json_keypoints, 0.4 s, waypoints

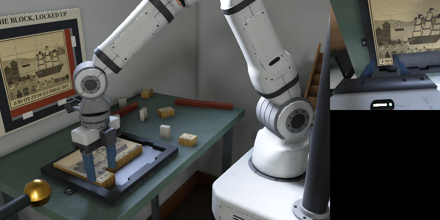R 348 389 48, -1 0 -100, 9 -100 0, 58. Base. Camera -201 803 461, 60 -71 -37, -78 -63 -4
{"arm": {"points": [349.1, 389.7, 168.5, 344.9, 428.5, 48.4, 351.9, 350.5, 48.5]}, "base": [0.0, 0.0, 0.000]}

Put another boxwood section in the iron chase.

{"arm": {"points": [375.6, 347.0, 222.2, 372.1, 393.0, 102.3, 379.7, 301.3, 102.2]}, "base": [0.2, 0.0, 0.000]}
